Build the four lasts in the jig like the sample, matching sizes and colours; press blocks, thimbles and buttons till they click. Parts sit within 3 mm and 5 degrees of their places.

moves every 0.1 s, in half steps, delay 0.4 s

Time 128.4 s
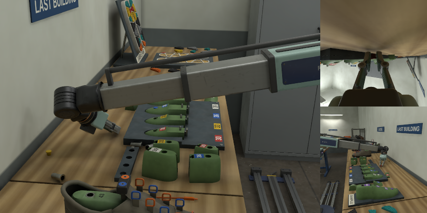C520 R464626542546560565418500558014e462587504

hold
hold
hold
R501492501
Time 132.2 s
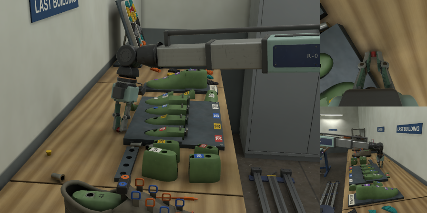C520 R469627549486596476414500551015e500569554

R499486501503500500500
R492470506511498494500
R487460510525498486500
R482464516555494470500
R483474520584494454500
R479484521605492443500
R476488524618492439500
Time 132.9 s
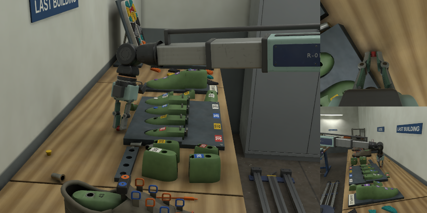C520 R469625550486597478414500550015e499567554

R476492524621492442500
R476496522615490445500
R479510516591492458500
R478524512563494472500
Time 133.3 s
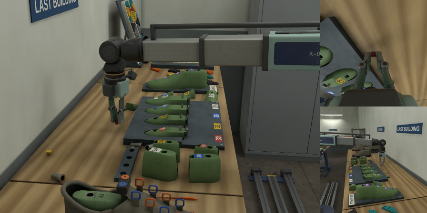C520 R466621553507599513412500547015e486563539

R485530507
R490528504
R496520501506500497500
hold
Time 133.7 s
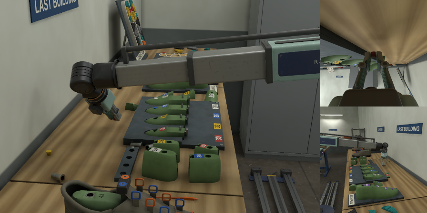C520 R463621556532568566410500543015e469578516

hold
hold
hold
R500502500
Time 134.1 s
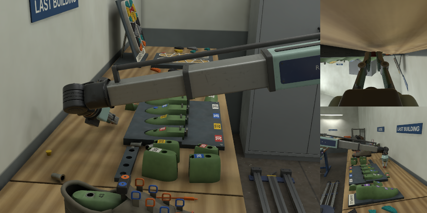C520 R461625557534556575409500542015e466588512

R500506500
R500510500
R500510500
hold
R500504500
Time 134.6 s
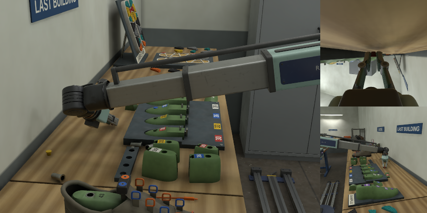C520 R461625557535555576409500542015e465589512

hold
R500502500500500500515
hold
R501500501
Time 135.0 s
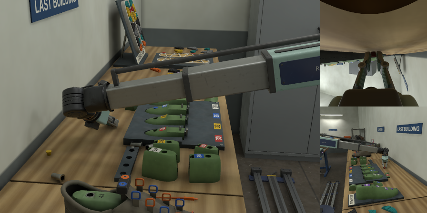C520 R461627557535555576409500542015e465590512

hold
hold
hold
hold
hold
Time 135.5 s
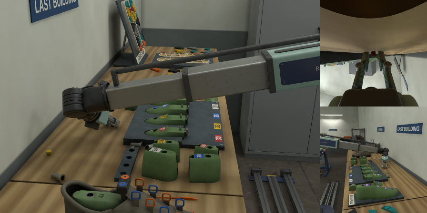C520 R461627557535555576409500542030e465590512

hold
R500494500
R500486500499502501504
R500470503487508507500
R501456504472516515500
R501454504447532532500
R501460501426544548500
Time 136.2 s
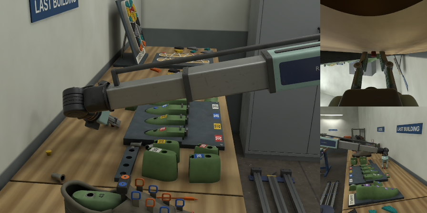C520 R461627558535555576409500542030e465590513

R499464501413554563500
R497468500410558572500
R494474500422554572500
R494484503437546564500
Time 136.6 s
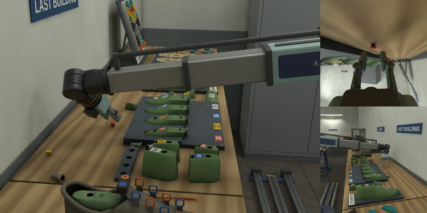C520 R461621558536571561414499551034e465580518

R496498501460532544500
R496508501478518526500
R497510500
hold
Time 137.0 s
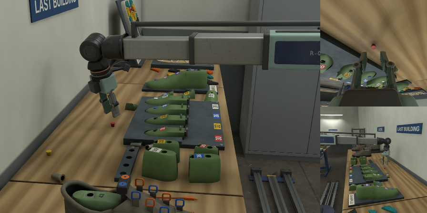C520 R461617558518596519431499572034e475561541

R500504500
hold
hold
hold
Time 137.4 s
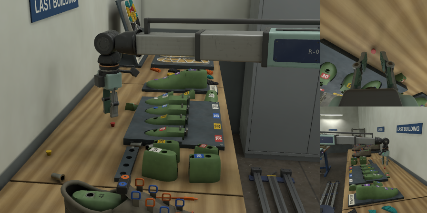C520 R460617559500600501442500581034e484559550

R500506500
R500514500
R501530499
R501544499
R501544499
R500536500500502500466
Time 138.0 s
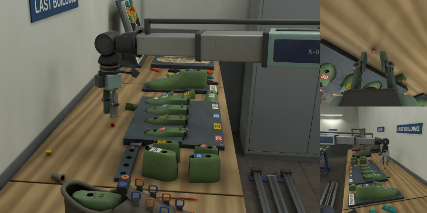C520 R460618559500600500442500581034e484559551

R501520501
hold
R501504501500500500500
hold
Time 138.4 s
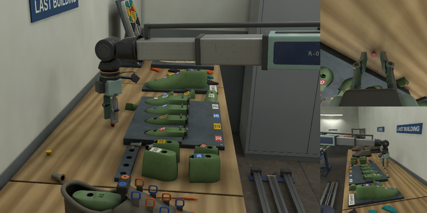C520 R460623558500600500442500581034e484564550

hold
hold
hold
R501498501
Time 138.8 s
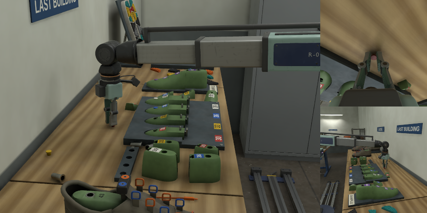C520 R461625558500600500443500582015e484566551

R504490499
R520470488
R539450474500504500500
R569440455500530500500
R594442438500558500500
R614450426500578500500
R622458421500586500500
R615468425500582500500
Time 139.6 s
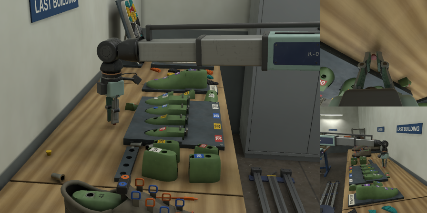C520 R463622557500600500443500582015e487563549

R604482431500574500500
R584500445499554499500
R567514457
R542522471
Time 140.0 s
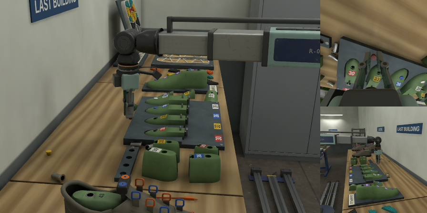C520 R478613547500600501474499597015e503556539

R522522483500504500500
R508516494
hold
hold
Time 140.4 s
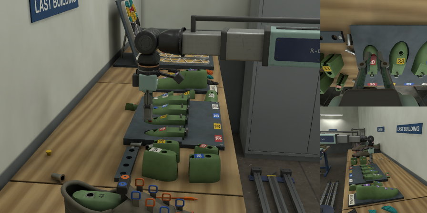C520 R493612537500600501507499600015e517554531

hold
hold
R500490500
R500482500499500496500
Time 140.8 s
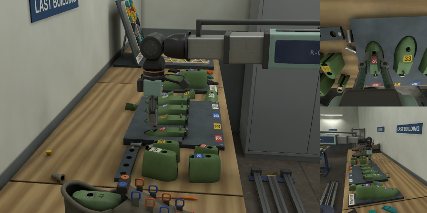C520 R496615535500600501509499600015e520557529

R496482501498500476500
R493492502497500458500
R493506502497502458500
R496518501
hold
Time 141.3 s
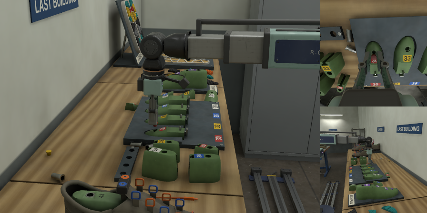C520 R496614535500600500509499600015e520556529

R500510500499500496500
hold
hold
hold
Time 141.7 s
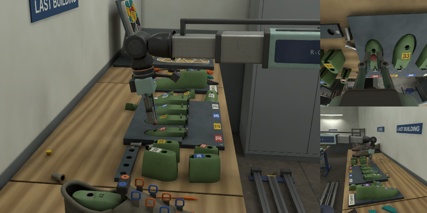C520 R495614535519598499509500600015e508557530

R500500500501500504500
R500500500502500510500
R503498500503500523500
R506498500502500533500
R506496500502500533500
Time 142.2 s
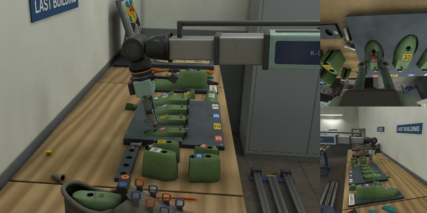C520 R495615535521598498509500600015e507558531

R506496500502500527500
hold
R500500500
hold
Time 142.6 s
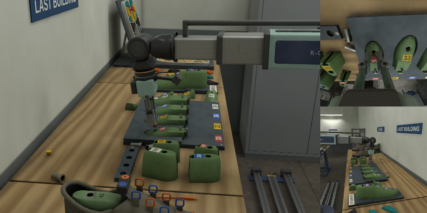C520 R495615535512599499509500600015e512557530

hold
hold
R500510500
R499522499
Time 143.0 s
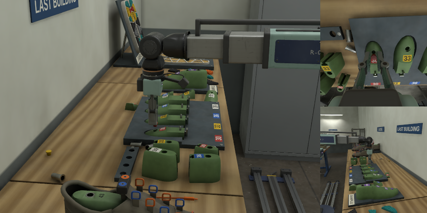C520 R496614535501600500509500600015e519556529

R499528499501498501500
R499528499
R500520500
R500512500500500500500
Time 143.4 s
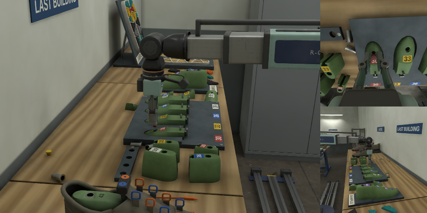C520 R496615535501600500509500600015e520557529

hold
hold
hold
R500500500500500500513
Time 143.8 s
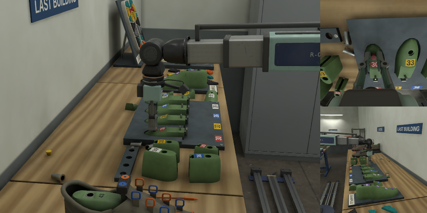C520 R495619535500600501508499600015e520560529

R500498500
hold
hold
hold
hold
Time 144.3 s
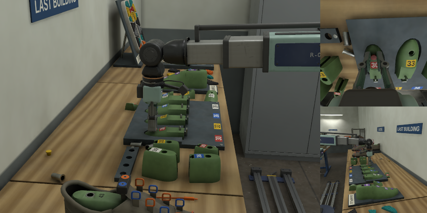C520 R495620535500600500509500600021e520561529

hold
R500496500500500500472
hold
R500500500
R499510501
R497524500
R497534500
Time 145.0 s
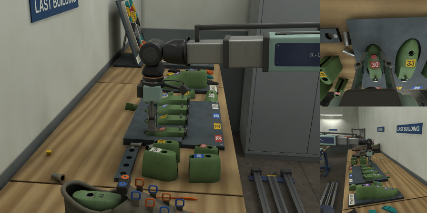C520 R495619535500600501509499600028e520560529

R499534501
R500536500
hold
R497502500
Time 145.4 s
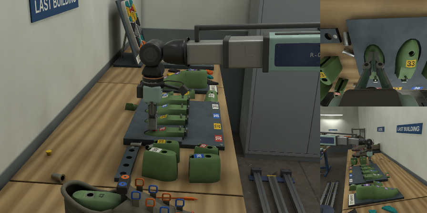C520 R495620535500600501509499600000e519561529

hold
hold
hold
hold
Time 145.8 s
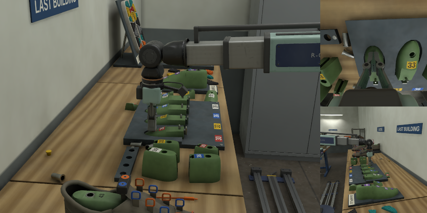C520 R495621535500600501509499600000e518562529

R494498500
R489492497500500500528
R463484486
R433478471500500503500
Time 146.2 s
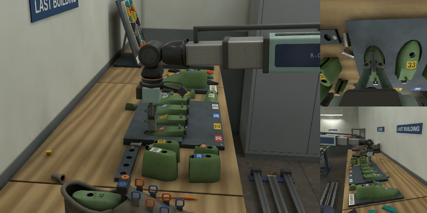C520 R495620535500600500509499600000e519562529

R396478455502500507500
R368482444500500511500
R352486437502500513500
R345488436500500514500
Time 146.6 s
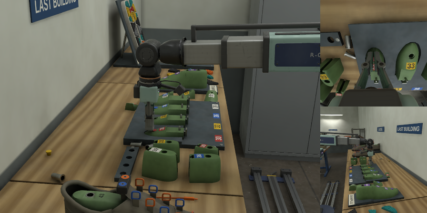C520 R492619534500600500509499600011e517561529

R342490433502500513500
R342490433500500511500
R342492433500500511500
R345492433499500513500
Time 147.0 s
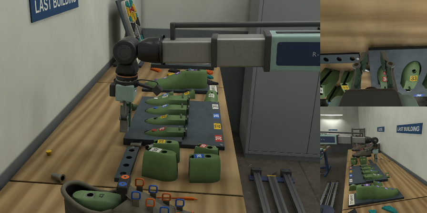C520 R472616526495600501509499600034e502558522

R356494438499500513500
R371498444500500514500
R392504453
R412512462
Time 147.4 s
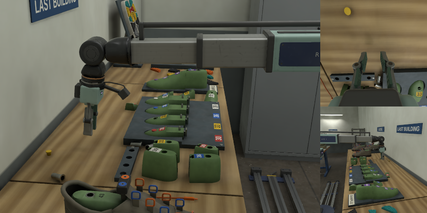C520 R447615516489599502509499600034e481557514

R443516475
R467518488
R486514495
hold
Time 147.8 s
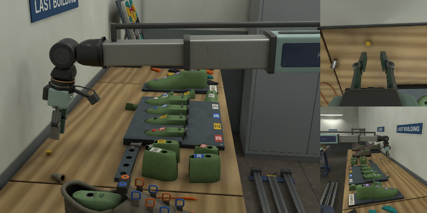C520 R427614507483599502509500600034e463557506

hold
hold
hold
R501506499
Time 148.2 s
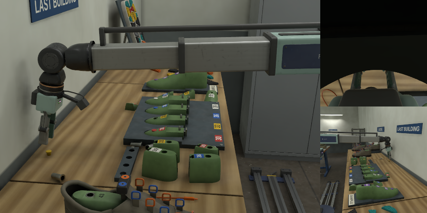C520 R422617505483598502509500600034e457560503

R501512499
R503530497
R501544496499498499500
R500544497
R499534499500498500466
R500520500500500500500
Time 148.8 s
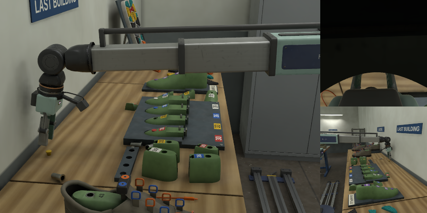C520 R422618505482598502509500600034e456561503

R503508500
hold
hold
hold
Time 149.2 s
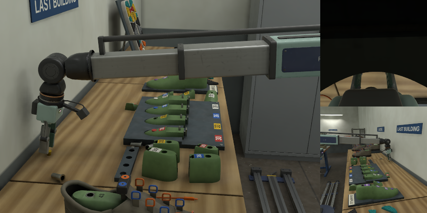C520 R422624505483599501508500600033e456566503

hold
hold
R504498501
R509490506
R533480524
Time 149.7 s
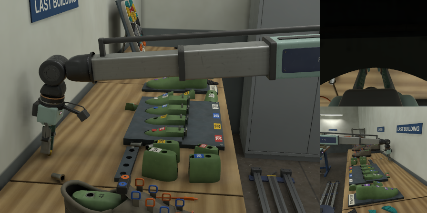C520 R422625505483598501508500600014e457567503

R557472545
R590474568
R590476568
R567484549
R533494524
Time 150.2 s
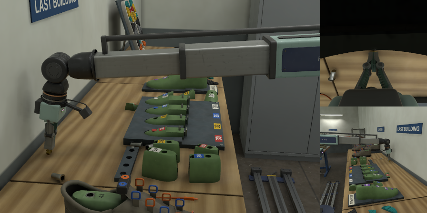C520 R423623506483599501508500600000e458565504

hold
hold
hold
R499494499
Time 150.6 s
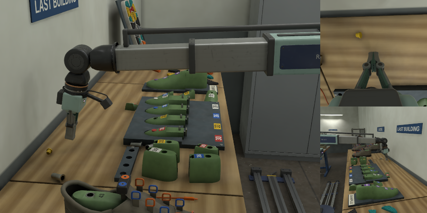C520 R437620515483598501508500600000e471562512

R494486497500496500528
R487478493500478500500
R477476489501454499500
R470478485504418499500
R469482483507390498500
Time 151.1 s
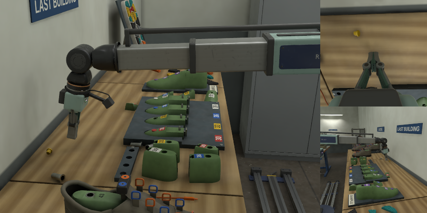C520 R437619516483599501508500600000e472562513

R466486481508370500500
R464490479508360500500
R463492481510358501500
R464496482509360503500
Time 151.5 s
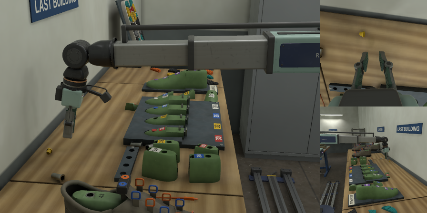C520 R435616515483599499488499599028e469559513

R467502482507380504500
R469508483504406504500
R476514488503442503500
R484518493501470501500
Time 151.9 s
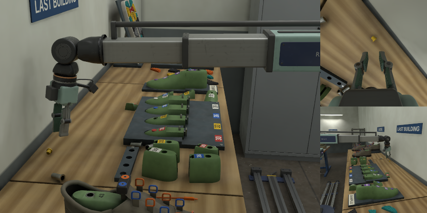C520 R429614512487599492426495567028e461557514

R494514497
hold
hold
hold
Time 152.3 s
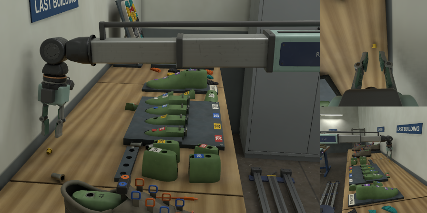C520 R424615509490599489402492517028e455558513

R500508500
R497518500500502500500
R497538500500504500500
R496552499
R496552499
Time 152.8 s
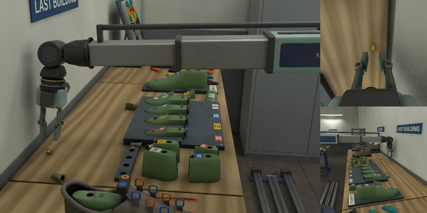C520 R423617509491599489401492512028e454559513

R496542499
hold
R500512500500500500472
R501504501
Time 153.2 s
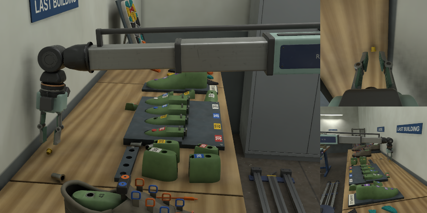C520 R423621509491599489401492513028e453563513

hold
hold
hold
hold
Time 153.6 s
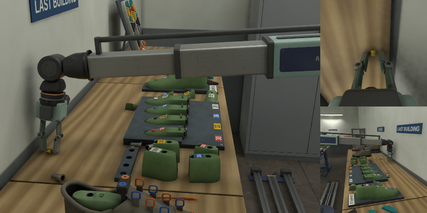C520 R423626508491599489401492514028e453568513

hold
R501492501
R504486501503502500500
R516480504524502495500
R528482505552504489500
R538486507587506482500
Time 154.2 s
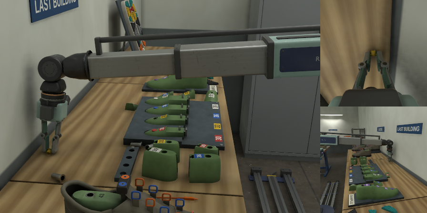C520 R423626509491599489401492513015e453568513

R544488509617510477500
R547488512634510474500
R545486511640510474500
R542492505624510476500
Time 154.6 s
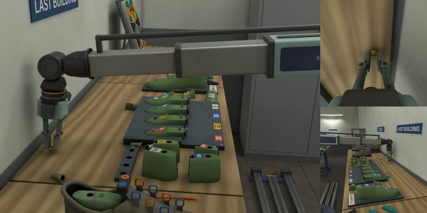C520 R424625509492600495401493514015e454566509

R538498501602508482500
R527508498565506488500
R518516498
R508514500514500497500
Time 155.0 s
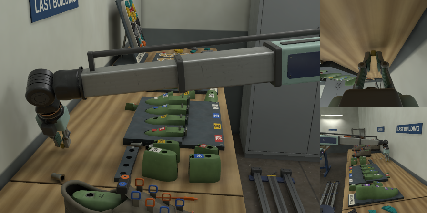C520 R432623511507581558401498515015e453574480

R504510499
hold
hold
hold
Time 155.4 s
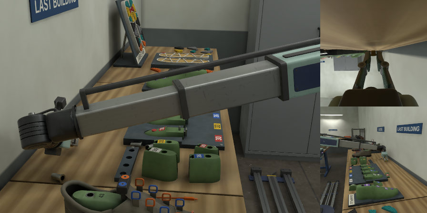C520 R437623512515549586402499518015e452592466

R500504500
R500508500
R499510499
R499510499
